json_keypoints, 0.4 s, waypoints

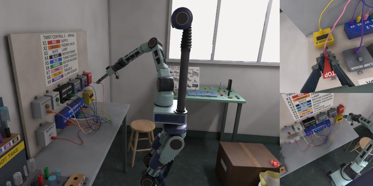R 625 -358 265, 77 -2 -64, 3 100 1, 15. Base. Camera 44 1430 744, 11 -95 -30, -99 -12 2
{"arm": {"points": [532.8, -355.8, 341.9, 624.5, -375.3, 265.0, 625.6, -340.6, 265.3]}, "base": [0.0, 0.0, 0.000]}

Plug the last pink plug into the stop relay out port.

{"arm": {"points": [543.5, -357.7, 341.5, 635.5, -367.7, 264.4, 635.7, -347.7, 264.6]}, "base": [0.1, 0.0, 0.000]}
